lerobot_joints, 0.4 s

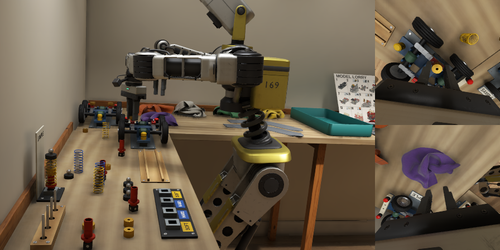R joints 119 103 -107 114 -91 103 -43, 291 -480 151, 0 0 -100, -81 59 0, 29. L joints 87 -16 -90 66 -93 90 -63, 388 -161 95, 0 1 -100, 57 -82 -1, 30. Torso joints 369. Base. Camera 291 1311 384, -8 -98 -21, -100 6 7
{"right_j1.pos": 119.2, "right_j2.pos": 103.0, "right_j3.pos": -106.9, "right_j4.pos": 113.8, "right_j5.pos": -91.3, "right_j6.pos": 102.9, "right_j7.pos": -42.5, "right_grip.pos": 26, "left_j1.pos": 86.9, "left_j2.pos": -16.1, "left_j3.pos": -90.3, "left_j4.pos": 66.3, "left_j5.pos": -93.1, "left_j6.pos": 89.8, "left_j7.pos": -62.8, "left_grip.pos": 28, "t1.pos": 369.4, "forward.pos": 0.0, "left.pos": 0.0, "turn_left.pos": 0.0}

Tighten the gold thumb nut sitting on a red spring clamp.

{"right_j1.pos": 119.2, "right_j2.pos": 103.0, "right_j3.pos": -107.0, "right_j4.pos": 113.8, "right_j5.pos": -91.3, "right_j6.pos": 102.9, "right_j7.pos": -42.5, "right_grip.pos": 26, "left_j1.pos": 85.5, "left_j2.pos": -15.9, "left_j3.pos": -88.8, "left_j4.pos": 66.6, "left_j5.pos": -94.9, "left_j6.pos": 90.7, "left_j7.pos": -7.4, "left_grip.pos": 28, "t1.pos": 369.6, "forward.pos": 0.0, "left.pos": 0.0, "turn_left.pos": 0.0}
